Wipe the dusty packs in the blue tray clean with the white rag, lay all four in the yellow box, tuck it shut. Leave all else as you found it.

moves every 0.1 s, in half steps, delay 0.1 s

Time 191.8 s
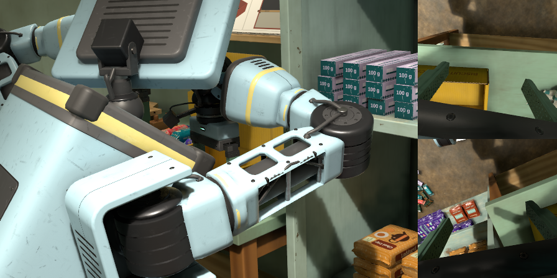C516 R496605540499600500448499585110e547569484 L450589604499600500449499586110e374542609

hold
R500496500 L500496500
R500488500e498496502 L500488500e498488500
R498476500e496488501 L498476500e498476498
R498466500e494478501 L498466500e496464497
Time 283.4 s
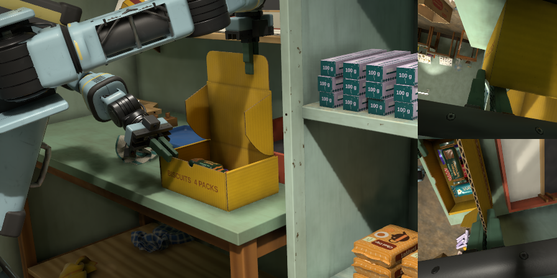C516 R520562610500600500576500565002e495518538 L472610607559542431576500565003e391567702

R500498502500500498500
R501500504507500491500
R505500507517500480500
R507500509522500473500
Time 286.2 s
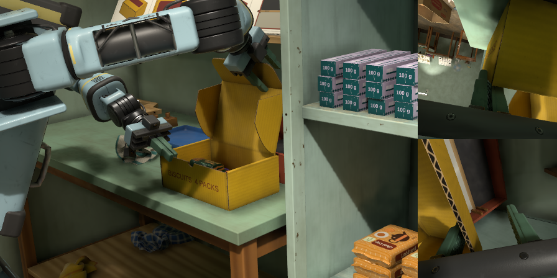C516 R531567622552573544555431547060e499523521 L472610608559542432576499565003e391567702

R474470498475500531520
R474482500475500531500
R471496502475500531515
R471502504473500528500
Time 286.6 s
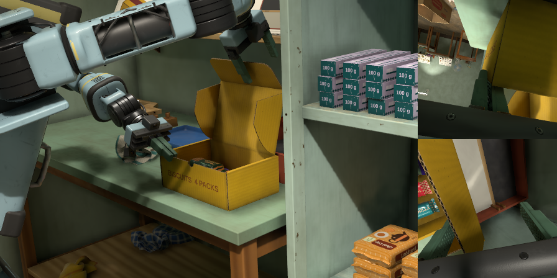C516 R526561622534590529568455558094e497518529 L472610607559542432576500565003e391567702

R471504504473500528500
R469520501475500529500
R469540501475500529500
R473548502475502529500
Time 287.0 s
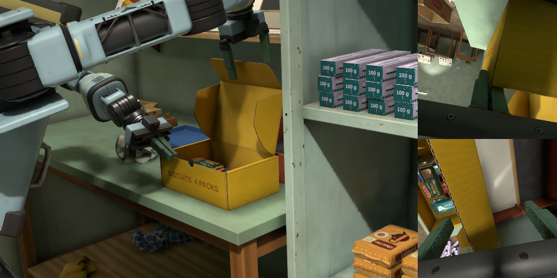C516 R519563623513599511575483564108e493518542 L472610607559542431576500565003e391567702

R473548502475502529500
R467532489475500529500
R460514472476500527500
R447496452478500523500
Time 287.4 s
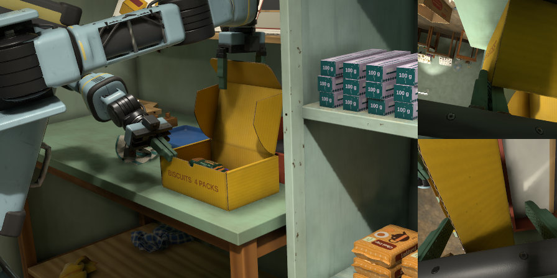C516 R513572622490599492575512565108e487525556 L472610608559542431576500565003e391567702

R434488442483500522500e527486454
R436490442485500520500e526478451
R441498449485500518500e516474460
R448510456485500516500e510478471
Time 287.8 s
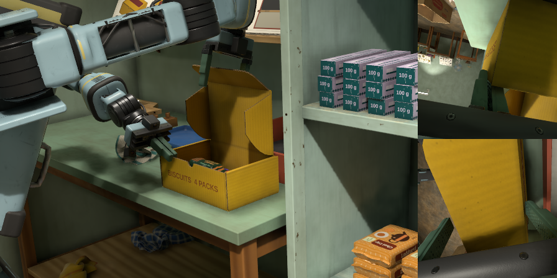C516 R500571611475594479572533562108e491523549 L472610607559542431576500565003e391567702

R453518461486500514500e509492479
R462520468490500511500e509500479
R477522478495500509500
R504532503492500511500
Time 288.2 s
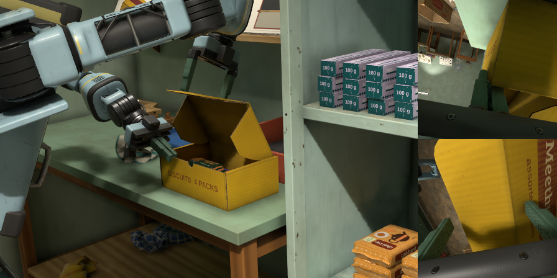C516 R490574602466589470568545558108e493520543 L472610607559542431576500565003e391567702

R527542522488500512484
R523538522498500500500
R509526507515500482487
R504518499525500471500
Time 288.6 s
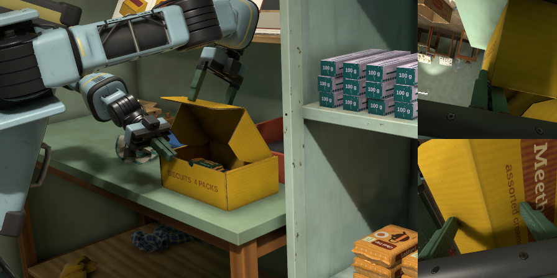C516 R493581605461586467565551556092e491526550 L472610607559542431576500565003e391567702

R504516501527500470493
R507516505527500470500
R509516507525500469491
R509514507525500469500
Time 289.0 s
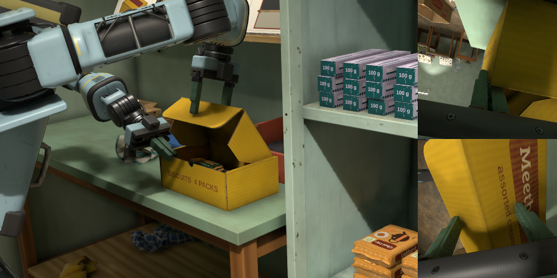C516 R493585605481597484574524563080e495521538 L472610607559542431576500565003e391567702

R509514507525500471500
R507510505517500480500
hold
R502502502502500498500
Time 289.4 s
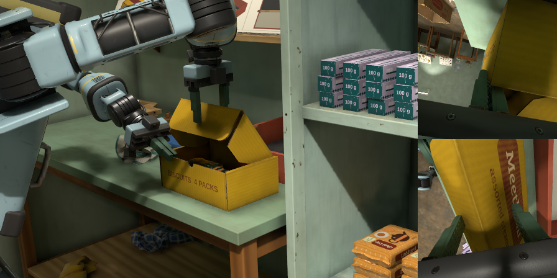C516 R494587606500600500576500565072e497518530 L472610607559542431576500565003e391567702

R502502502502500498481
hold
R504502503
hold
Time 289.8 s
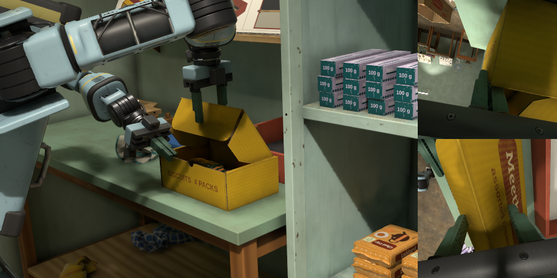C516 R494587606501600501576498565055e497518530 L472610607559542431576500565003e391567702

hold
hold
R502502500500500500495
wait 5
L500500500500500500515
hold
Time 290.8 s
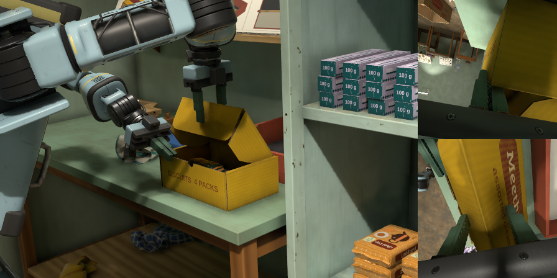C516 R495587606501600501576498565055e497518530 L472610607559542431576500565003e391567702

hold
hold
L495496507
L478484527
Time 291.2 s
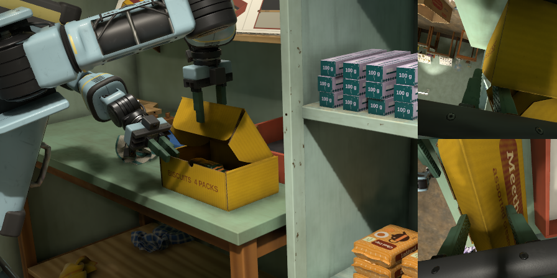C516 R495587606501600501576498565055e497518530 L472610607559542431576500565018e391567702

R502506500501500496500 L461472547
R496512497507500491500e500488490 L451466559
R493520493512500486500e503492478 L453466558500500502506
R491524491513500484500e503494478 L464472549
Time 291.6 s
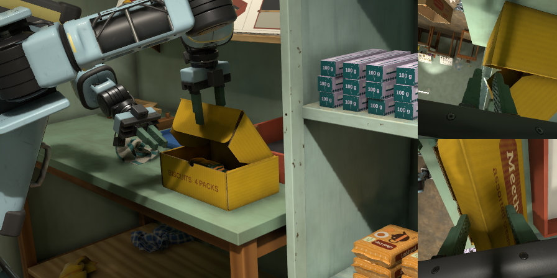C516 R494588606506600505576492565055e497517529 L463604618559542431576499565018e382556707

R493526491513500484500 L476478541
R493528491515500482505 L482480536498500500506
R493534491518500476500 L491486535
R491540491520500475500 L496490530
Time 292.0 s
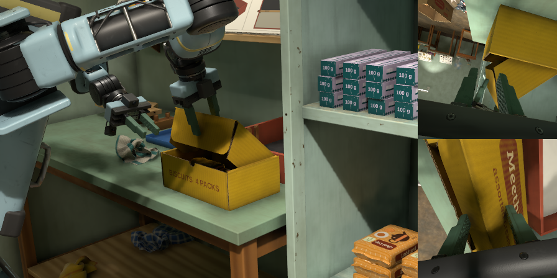C516 R491593604520597517574474562054e497515524 L458599627559542431576500565030e376540710

R491540491522500475500 L500494516
R495536493519498479505 L501500504
R499526496513500484505
R498516498508500489500
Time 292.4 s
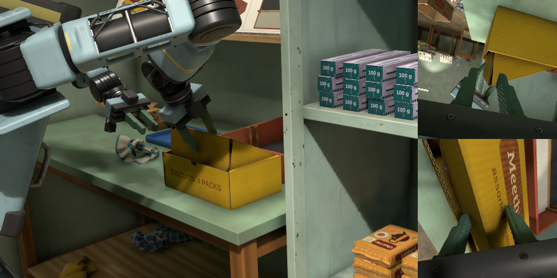C516 R490600602536588532567452557053e499518521 L457598630559542431576500565030e376533710

R500508500503500494505
R500504500 L500500500
hold
hold
R495500495490500511510
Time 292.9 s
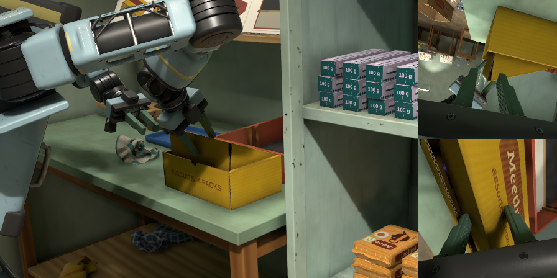C516 R489602602539586534565448556052e499521521 L457598630559542431576500565030e376533710

R489498490483500520524e496476501
R484502485478500525500
R480510483475500529509
R482516485475500531500
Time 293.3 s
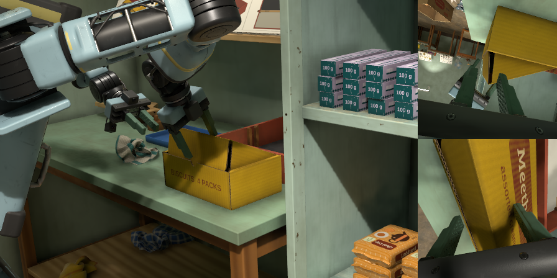C516 R487602600529593524570462560076e498517522 L457598630559542431576500565030e376533710

R487514490475500529500
R493508495485500518500
hold
hold
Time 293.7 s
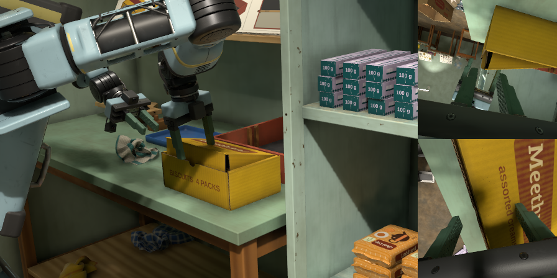C516 R485604598511599510575486564080e498519524 L458598630559542431576500565030e376533710

hold
R500506498
R500510498
R501514496498500500500
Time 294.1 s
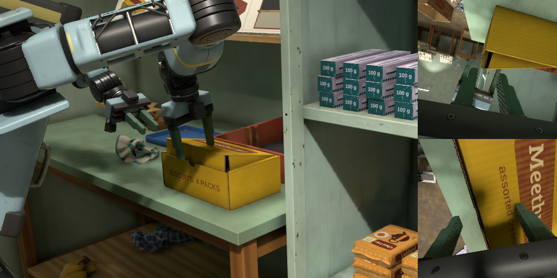C516 R484604598510599510575486564080e498520524 L457598630559542431576500565030e376533710

R501514496
R501514496
R501512496
R500512498
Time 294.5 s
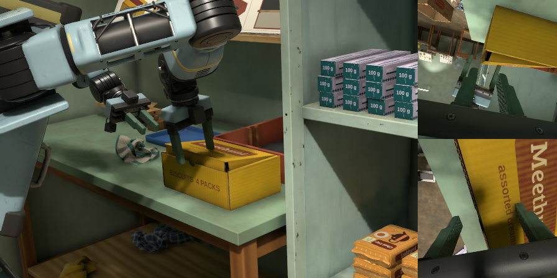C516 R484607597511599509575486564080e499521524 L457598630559542431576500565030e376533710

R500512500
R500512500
R500512500
R500514500
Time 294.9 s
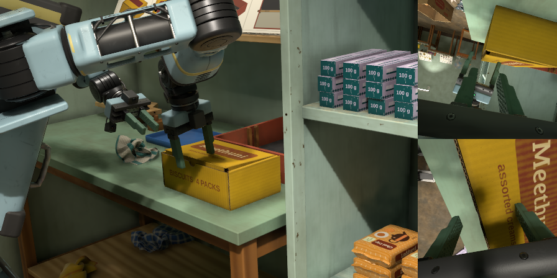C516 R484609597511599509575486564080e499522525 L457598630559542431576500565030e376533710

R500514500
hold
R500504500
hold
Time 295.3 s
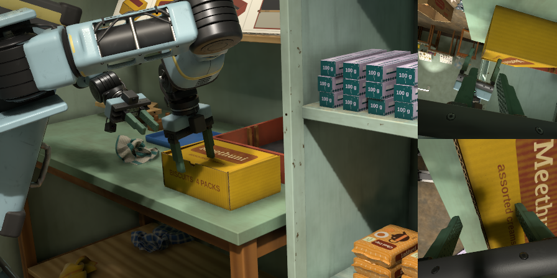C516 R484611597511599509575486564080e499524525 L458598630559542431576500565030e376533710

hold
R500480500 L500496512500500500524
R500460498e498470490 L498490526500502500500
R502448498e496466487 L498488530
R501440490500500500503e495462479 L496490530500500502524
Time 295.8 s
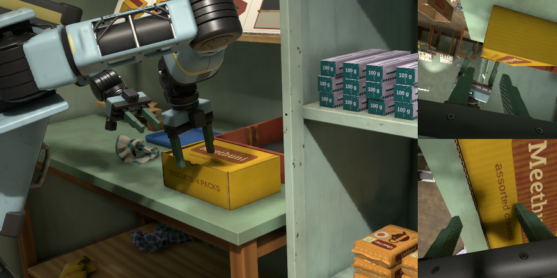C516 R484607597511599509575486564080e499521524 L458596633559542431576500565046e375530710

R506422473 L497490534
R509412453500500502507 L498494530502500502500
R511410443 L498496514
R511418443
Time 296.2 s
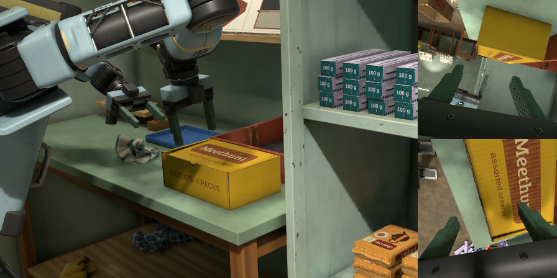C516 R486591591511599509575486564088e497512515 L457594640559542431576500565070e369529710

R509434451
R507454465e486474457
R504478484e491482480
R503494496500500500503e496494497
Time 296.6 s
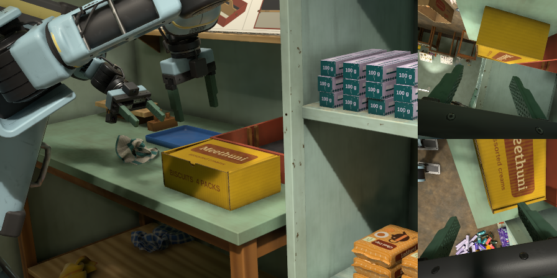C516 R487577580510599509575486564088e494505501 L457594640559542431576500565070e368529710

Re502504502
R500500500
hold
hold
